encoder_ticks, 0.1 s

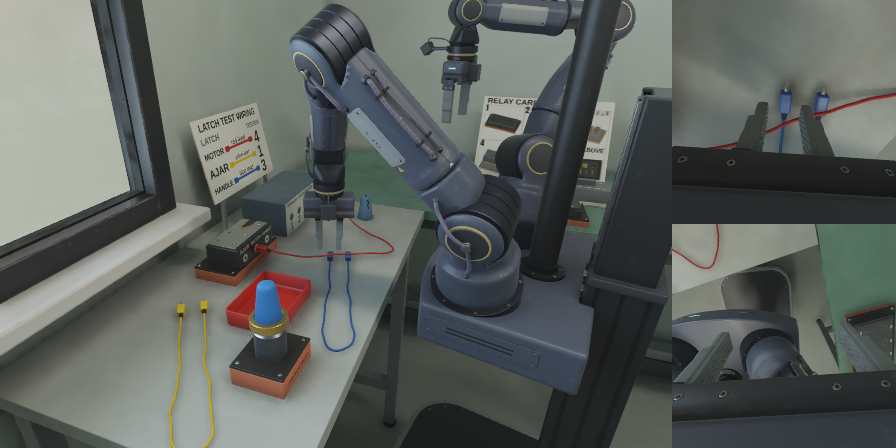R joints -37 -18 -5 114 -18 95 33, 240 -202 307, 0 0 -100, 0 -100 0, 110. L joints 2 39 24 112 -47 49 -3, 406 101 42, 0 0 -100, -86 -51 0, 32. Torso joints 533. Base. Camera -75 840 499, 48 -77 -42, -85 -53 0
1624,1846,1992,3345,1839,3126,2423,110,2067,2492,2323,3327,1511,2609,2009,32,533,0,0,2048

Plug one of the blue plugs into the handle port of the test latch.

1624,1845,1992,3345,1839,3126,2423,110,2059,2520,2298,3335,1481,2573,2035,32,533,0,0,2048
